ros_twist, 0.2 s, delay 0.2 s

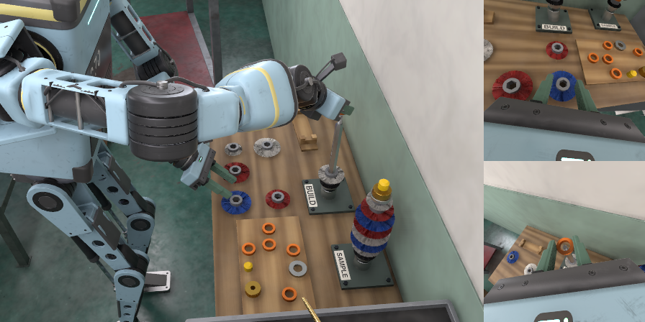R 626 -102 315, 62 49 -61, 62 -78 0, 32. L 369 -104 60, 76 -17 -62, -21 -98 0, 43. Base. Camera 412 -938 971, -1 71 -70, 100 -1 -2

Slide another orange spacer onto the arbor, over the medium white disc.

right_twist: {linear: {x: 0.003, y: 0.012, z: -0.119}, angular: {x: 0.00, y: 0.00, z: 0.00}}
right_gripper: {position: 0.000}
left_twist: {linear: {x: 0.011, y: -0.004, z: -0.021}, angular: {x: 0.00, y: 0.00, z: 0.00}}
left_gripper: {position: 0.043}
cmd_vel: {linear: {x: 0.000, y: 0.000}, angular: {z: 0.00}}
